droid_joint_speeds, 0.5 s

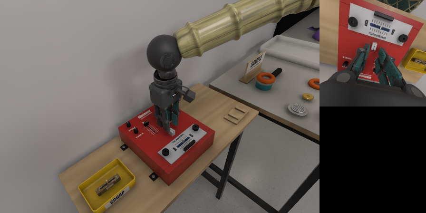R joints 140 34 55 120 -55 -71 57, 581 -75 120, 0 0 -100, -18 98 0, 26. Torso joints 409. Camera 208 162 564, 66 -37 -65, -54 -84 -6

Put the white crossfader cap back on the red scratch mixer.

[-0.01, 0.00, -0.02, 0.02, -0.02, 0.03, 0.01, 0.77, 0.000]
